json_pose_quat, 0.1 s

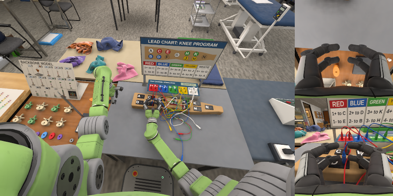R 577 26 847, 100 8 0, 8 -100 0, 18, tips 18 -18 131, 18 16 130, -18 17 131, -18 -17 131. L 551 302 845, 0 -1 -100, -100 -6 0, 19, tips 18 17 130, 18 -18 131, -18 -18 131, -18 18 131. Base. Camera 105 9 1543, 57 6 -82, 11 -99 0
{"right": {"position": [0.577, 0.026, 0.847], "rotation": [0.031, -0.705, -0.029, -0.708], "gripper": 0.018, "thumb": [0.018, -0.018, 0.131], "index": [0.018, 0.016, 0.130], "middle": [-0.018, 0.017, 0.131], "ring": [-0.018, -0.017, 0.131]}, "left": {"position": [0.551, 0.302, 0.845], "rotation": [0.002, 0.728, -0.686, 0.002], "gripper": 0.019, "thumb": [0.018, 0.017, 0.130], "index": [0.018, -0.018, 0.131], "middle": [-0.018, -0.018, 0.131], "ring": [-0.018, 0.018, 0.131]}, "base": [0.000, 0.000, 0.000]}

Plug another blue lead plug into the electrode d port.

{"right": {"position": [0.572, 0.026, 0.847], "rotation": [0.030, -0.706, -0.029, -0.707], "gripper": 0.021, "thumb": [0.018, -0.018, 0.130], "index": [0.018, 0.019, 0.131], "middle": [-0.018, 0.018, 0.131], "ring": [-0.018, -0.018, 0.131]}, "left": {"position": [0.552, 0.302, 0.845], "thumb": [0.018, 0.018, 0.131]}}
